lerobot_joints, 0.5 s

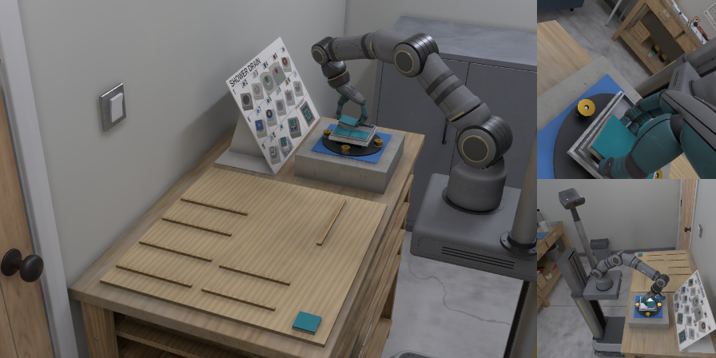R joints 19 45 -12 66 -5 96 153, 438 -235 132, 13 -1 -99, -99 2 -13, 44, tips 13 8 104, 18 64 105, 3 65 105. Torso joints 584. Base. Camera 54 1493 947, 30 -81 -50, -94 -35 2
{"j1.pos": 18.6, "j2.pos": 45.3, "j3.pos": -12.3, "j4.pos": 65.6, "j5.pos": -5.0, "j6.pos": 96.2, "j7.pos": 152.7, "grip.pos": 54, "thumb_x.pos": 13.1, "thumb_y.pos": 8.1, "thumb_z.pos": 104.4, "index_x.pos": 18.2, "index_y.pos": 64.3, "index_z.pos": 105.2, "middle_x.pos": 3.5, "middle_y.pos": 64.7, "middle_z.pos": 105.0, "t1.pos": 584.3, "forward.pos": 0.0, "left.pos": 0.0, "turn_left.pos": 0.0}

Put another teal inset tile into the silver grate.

{"j1.pos": 18.5, "j2.pos": 45.8, "j3.pos": -12.3, "j4.pos": 66.3, "j5.pos": -4.9, "j6.pos": 95.0, "j7.pos": 152.9, "grip.pos": 36, "thumb_x.pos": 13.7, "thumb_y.pos": 18.2, "thumb_z.pos": 103.6, "index_x.pos": 18.0, "index_y.pos": 57.7, "index_z.pos": 104.3, "middle_x.pos": 3.6, "middle_y.pos": 61.3, "middle_z.pos": 104.3, "t1.pos": 584.3, "forward.pos": 0.0, "left.pos": 0.0, "turn_left.pos": 0.0}
